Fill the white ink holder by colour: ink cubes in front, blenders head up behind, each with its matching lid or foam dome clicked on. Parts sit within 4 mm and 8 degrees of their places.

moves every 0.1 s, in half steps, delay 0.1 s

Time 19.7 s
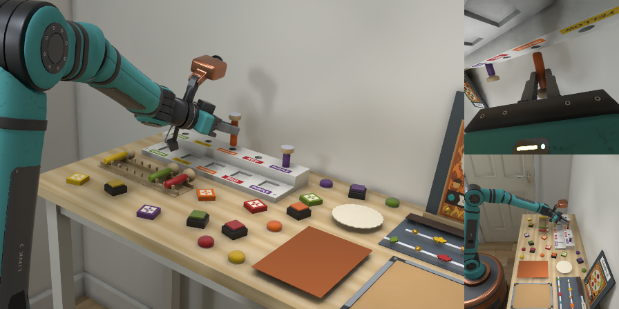C522 R508626599580537547449500586017

R499538498
R500542497
R500536497
R500524497
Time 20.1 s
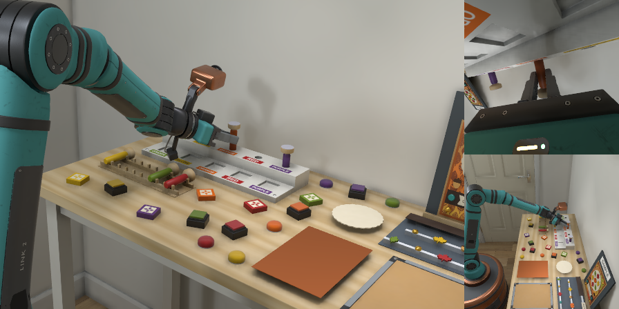C522 R508632599580537547449500586017

R500512497
hold
hold
hold
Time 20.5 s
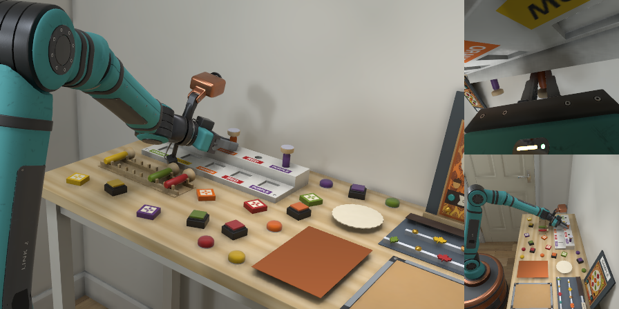C522 R508636599580537547449500586017

R500498497500500500518
hold
hold
hold
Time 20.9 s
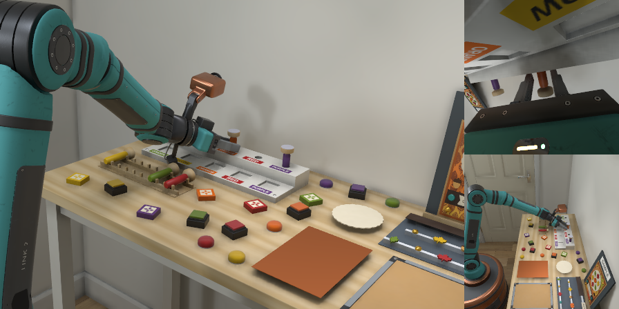C522 R508636599580537547449500586035

hold
hold
R488492491
R477486482497500502500
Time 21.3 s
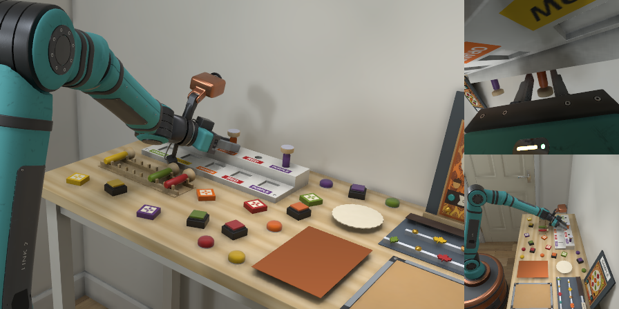C522 R508636599580537547449500586035

R463482470488496514500
R454480462476494528500
R449480458467490539500
R446482458461488544500
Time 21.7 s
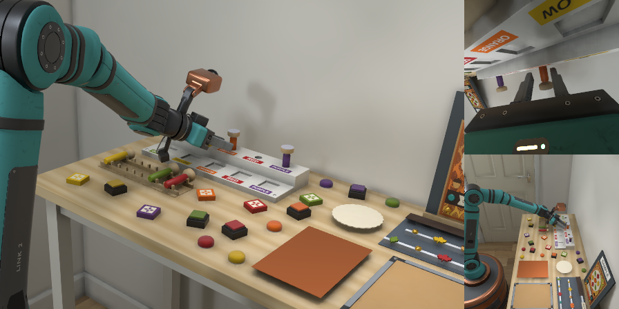C522 R502634595576547545448503585035

R443484457460486547500
R441486454457486549500
R435486449453486555500
R429486441448484561500
